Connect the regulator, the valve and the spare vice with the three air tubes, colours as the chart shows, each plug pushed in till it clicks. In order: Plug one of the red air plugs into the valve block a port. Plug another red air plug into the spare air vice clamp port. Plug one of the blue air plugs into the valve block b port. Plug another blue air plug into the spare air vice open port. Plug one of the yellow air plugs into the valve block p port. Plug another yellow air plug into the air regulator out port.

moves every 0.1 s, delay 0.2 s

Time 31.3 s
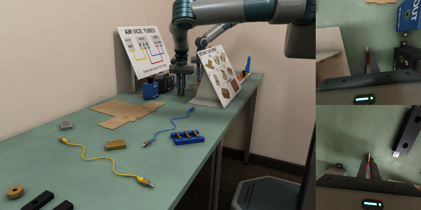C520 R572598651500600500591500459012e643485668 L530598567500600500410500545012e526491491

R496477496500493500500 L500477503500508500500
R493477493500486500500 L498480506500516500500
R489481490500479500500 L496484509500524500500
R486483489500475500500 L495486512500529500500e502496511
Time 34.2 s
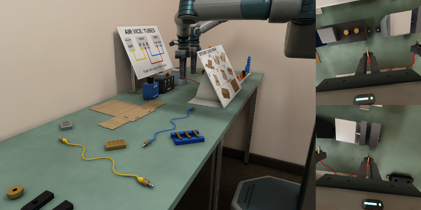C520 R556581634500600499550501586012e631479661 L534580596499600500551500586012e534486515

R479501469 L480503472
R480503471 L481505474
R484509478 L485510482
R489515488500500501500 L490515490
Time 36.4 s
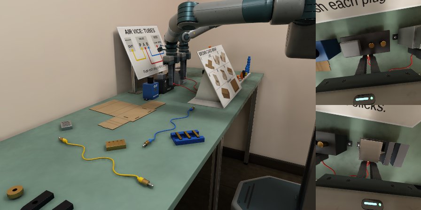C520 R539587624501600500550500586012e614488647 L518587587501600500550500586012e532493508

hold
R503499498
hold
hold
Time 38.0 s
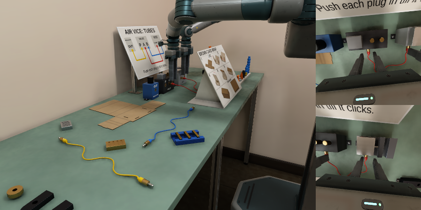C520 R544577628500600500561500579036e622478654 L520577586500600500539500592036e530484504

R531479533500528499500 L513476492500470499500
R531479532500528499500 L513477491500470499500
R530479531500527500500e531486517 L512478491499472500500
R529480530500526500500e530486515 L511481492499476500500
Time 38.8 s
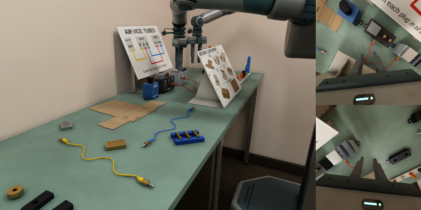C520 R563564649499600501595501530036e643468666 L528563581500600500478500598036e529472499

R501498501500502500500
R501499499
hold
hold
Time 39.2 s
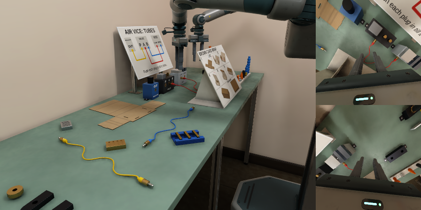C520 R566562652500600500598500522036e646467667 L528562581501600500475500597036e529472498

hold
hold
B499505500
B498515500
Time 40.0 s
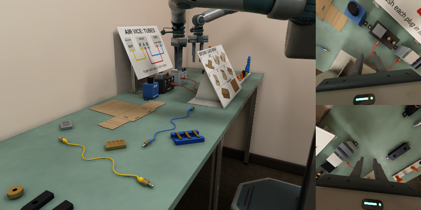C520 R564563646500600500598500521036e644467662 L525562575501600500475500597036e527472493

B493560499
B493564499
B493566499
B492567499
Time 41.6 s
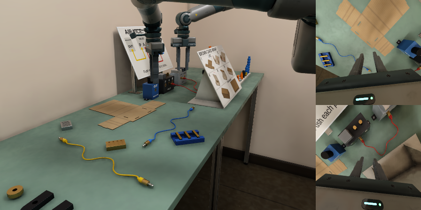C520 R532562573500600500598500521036e612467588 L493562502501600500476500597036e494472420

L497499490501500500500 B491548509
B489556511
B488561511
B488563511
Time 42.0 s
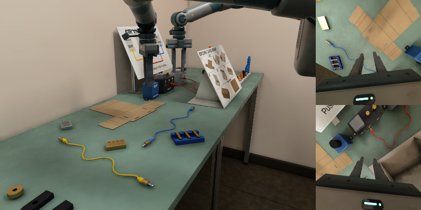C520 R523562554500600500597500523036e604467574 L486562482501600500474500596036e489472403

B489562511
B489558511
B490552510
B492544509
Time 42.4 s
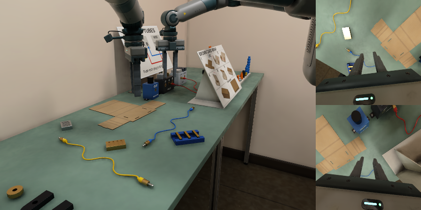C520 R510562524500600500596500526036e591467547 L476562452501600500471500596036e482472373

B494533507
B496521504
hold
hold
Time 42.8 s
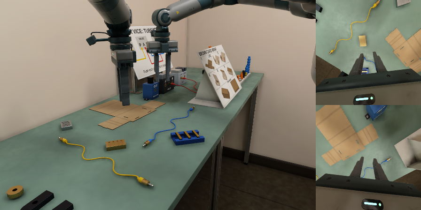C520 R502562504500600501596500529036e581467527 L469562430501600501468499595036e477472350

hold
hold
hold
hold
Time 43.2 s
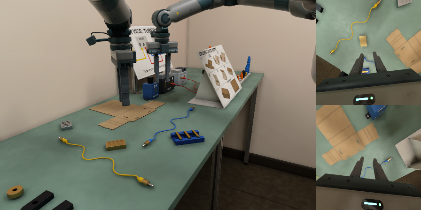C520 R502563505500600500596500529036e581468525 L469562431501600500468500595036e476472348

hold
hold
hold
R509504500500505500500 L507506499500494500500
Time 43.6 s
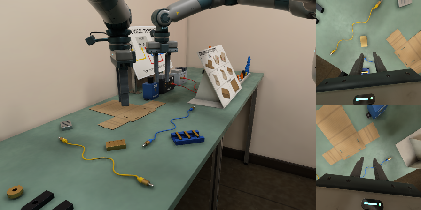C520 R502562504500600500596500529036e581467525 L469562430501600500468500595036e476472348

R517509500500511500500 L514513497500487500500
R529516501500518500500 L522522495500480500500
R536521502500523500500 L527527495500476500500
R541524503500526500500 L529530495500473500500
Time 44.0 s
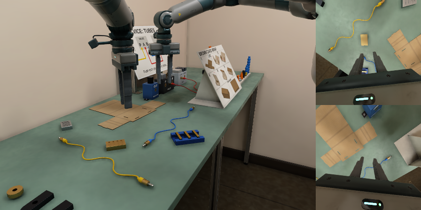C520 R507565504500600500598500518036e584468527 L473567430501600500456500590036e476474348

R543526504500528500500 L529530495500472501500e501510509
R543526503500528500500 L529530495500472500500
R543526503500528500500e530522514 L528528496500474500500
R541524503500526500500 L523523496500479500500
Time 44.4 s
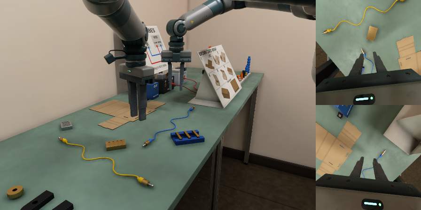C520 R519573506500600501599500489036e592471531 L482576429500600500432500573036e476477349

R538523503500524500500 L515516496500485500500
R530517502499519500500 L508508498
R520511500499513500500
R511505499500507500500
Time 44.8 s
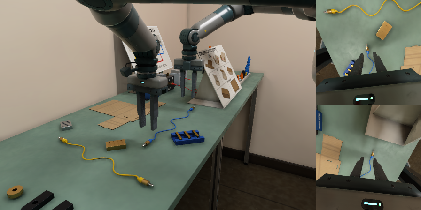C520 R534582507500600500591501458036e604477536 L489584428500600500416500554036e476480352

L501499498
hold
hold
hold
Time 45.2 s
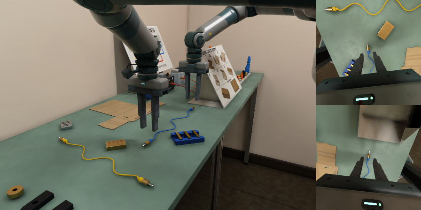C520 R537585507499600500587500450036e608479537 L489585428500600500416500554036e476480352

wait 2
R500508498 L499508497
R499518496500501499500 L498518496500501500500
R499528496 L497528495
R499530496 L497531496500501501500
R500525497 L498527497
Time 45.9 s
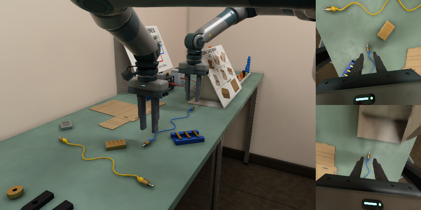C520 R537587507500600500587500450036e607481537 L489587427500600500416500554036e476482352

R501517498 L500518498
R501509498 L501509498501501500500
R501503498
hold
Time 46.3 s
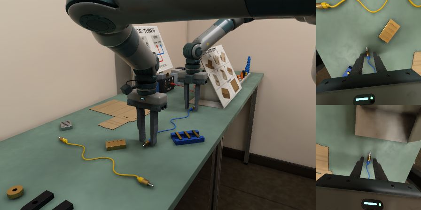C520 R537597507501600500586499450036e603486537 L488597426500600499416500555036e476489352

hold
hold
hold
hold
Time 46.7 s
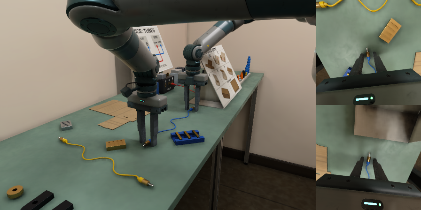C520 R537598506500600500586500450036e603486536 L488598426500600500417500555036e476490352

R500498499500500500464 L501499499500500500464
Re497498499
hold
R501499498
hold
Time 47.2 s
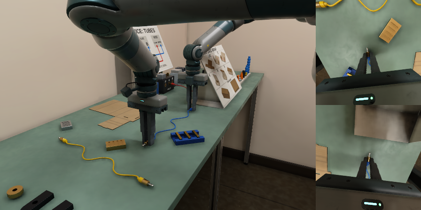C520 R537598506500600500586499450013e603486536 L488598426500600500417500555012e476490352

hold
R500494499 L500495499
R500485499 L500487499
R493474501500498501500e501494500 L496477501500501500500e500485500
R481466503500493501500e492484497 L489468503500503500500
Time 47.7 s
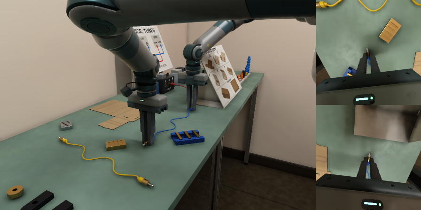C520 R537597506501600500586499450012e603486536 L488597426500600500417500555012e476490352

R469463506500489500500e480482493 L480462507500506500500
R460462507501486500500e473479490 L473461510500508500500
R456461507501484500500 L468461512500509500500
R455462508501483500500 L467461513500509500500
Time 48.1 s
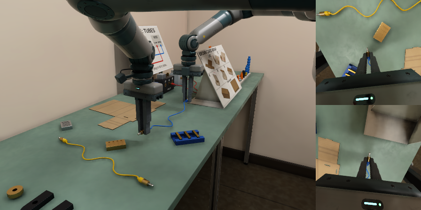C520 R530586508500600500591500458012e602481536 L484586428500600500419500559012e476483351

R455461509500483500500 L467460513500509500500
R455462509500484500500 L468460513500510501500
R457463508500485501500 L470462512500509501500e504489512
R459466507501485501500 L473466511500508501500e505489514
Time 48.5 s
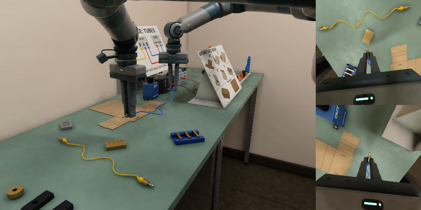C520 R513573512500600500597500477012e592475532 L472573433500600500427501568012e477478352

R466471505501488501500 L478473508500506500500e505491513
R477479503501491500500 L484481505500505500500e504496510
R487487501 L491488503
R495493500500497500500
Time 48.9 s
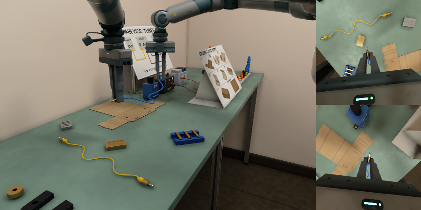C520 R499562514500600500600500494012e582471527 L462562437500600500433501575012e478473356

hold
hold
hold
L500499498
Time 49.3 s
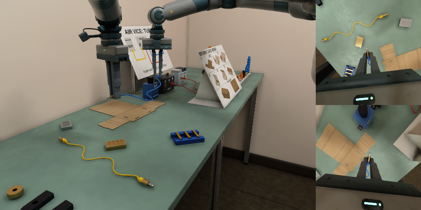C520 R497559515500600500600500498012e580471525 L461560438500600499435501576012e479472357

hold
hold
R500499498 L500499497
hold
hold
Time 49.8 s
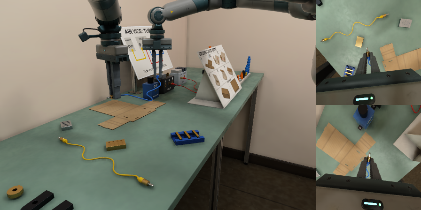C520 R497560515500600500600500498012e580471525 L460560438500600499435501576012e479472357

R501499498
hold
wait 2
B501494499
B503482496
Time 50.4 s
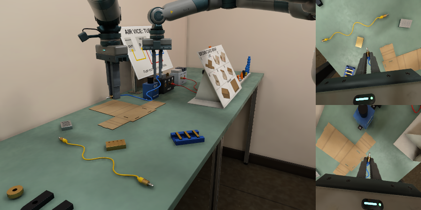C520 R497560515500600500600500498012e580471525 L460560438500600499435501576012e479472357

B506469494
B508458491
B509448489
B510442487
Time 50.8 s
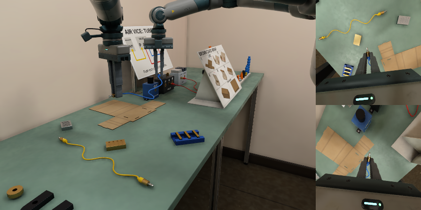C520 R500559521500600501600500497012e583471532 L462560444500600500435500576012e480473365

B510439487
B510439487
B510441487
B509446488
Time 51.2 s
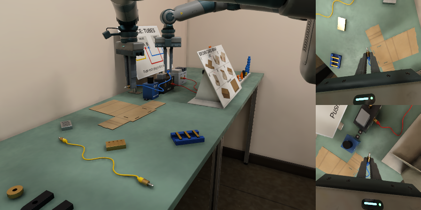C520 R513560551500600500600500493012e596471557 L472560476500600499438501579012e487472393

B508454490
L500499497501500500500 B506464492
B504476494
B502488497
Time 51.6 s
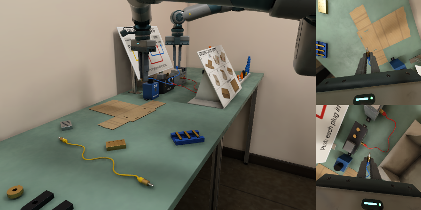C520 R526560577500600499599500490012e609471580 L483560504500600499441501581012e494472420

B501493499
B501488500
B502477501
B503466501
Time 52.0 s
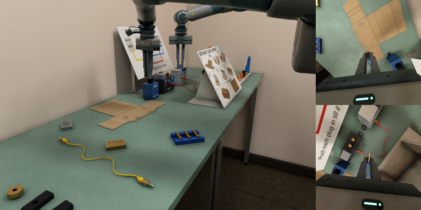C520 R530560584500600500599500488012e613471587 L486560511500600500442500581012e497472428

B504456500
B504448500
B505442501
B505439501
